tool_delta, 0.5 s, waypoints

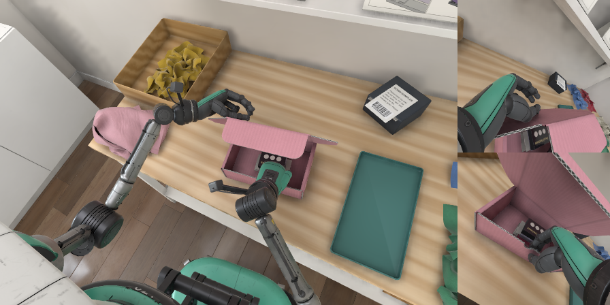R -28 724 259, 0 100 3, 35 -2 94, 0, tips 16 43 121, 23 54 123, 7 54 123, -10 43 56, -22 42 51. L -70 614 426, 85 34 -39, -36 -16 -92, 9, tips 14 -35 123, 24 -60 126, 6 -59 126, -10 -41 61, -22 -40 56. Base. Camera 776, -17 88 45, 98 19 0

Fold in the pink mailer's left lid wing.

R499498515502499500500t504530483i497487494m497484492r500500500l501499501 L494505493500500500518t501511502i500494499m500494499r500500504l500500503 B500500501
